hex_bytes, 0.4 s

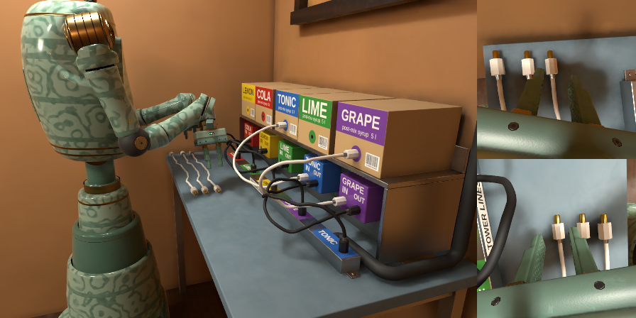R -85 351 1114, 17 94 -30, -91 3 -41, 31. L -231 349 1564, -1 85 53, 100 0 1, 31. Base. Camera 1253, 0 28 96, 100 1 0

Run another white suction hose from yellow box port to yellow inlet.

6D57BC97A7B9A53778B887758099D592F7F5643B88800800800
